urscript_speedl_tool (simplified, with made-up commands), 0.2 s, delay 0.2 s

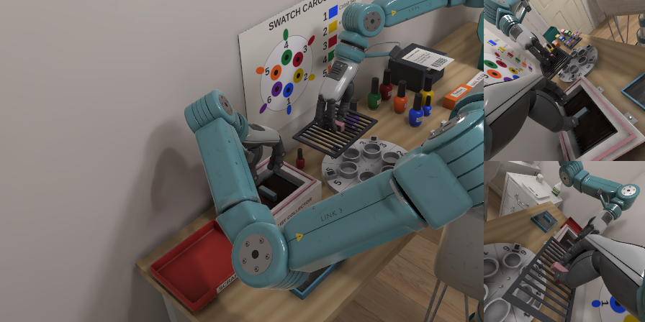R 140 672 929, 0 100 0, -71 0 -70, 10, tips 15 34 124, 21 59 126, 5 60 125. L -17 698 810, 0 100 0, -71 0 -70, 37, tips 15 -21 124, 21 -73 126, 4 -73 125. Camera 808, -6 63 77, 100 9 0

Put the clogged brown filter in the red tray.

right: speedl(in_tool([0.000, 0.000, 0.000, 0.00, 0.00, 0.00]), a=5)
right: rq_move(255)
right: set_thumb([0.000, 0.000, 0.000])
right: set_index([0.000, 0.000, 0.000])
right: set_middle([0.000, 0.000, 0.000])
left: speedl(in_tool([0.000, 0.000, 0.000, 0.00, 0.00, 0.00]), a=5)
left: rq_move(155)
left: set_thumb([0.000, 0.000, 0.000])
left: set_index([0.000, 0.000, 0.000])
left: set_middle([0.000, 0.000, 0.000])
